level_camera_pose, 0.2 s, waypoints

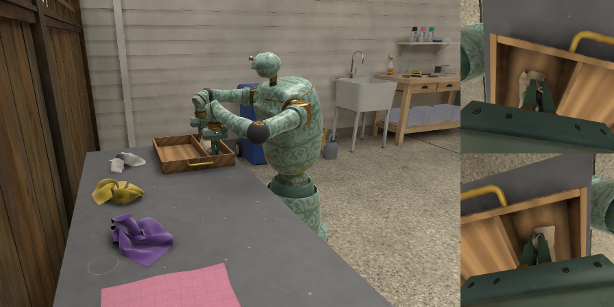R -155 514 1700, 1 100 -1, 95 0 32, 5. L -72 514 1465, 0 100 0, -95 0 -32, 7. Base. Camera 563, 0 33 94, 100 0 0
R461628675501600499595500532005 L482629616500600500405500468007 B500500500

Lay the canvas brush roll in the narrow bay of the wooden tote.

R461630675500600499595500532004 L482630616500600500405500468006
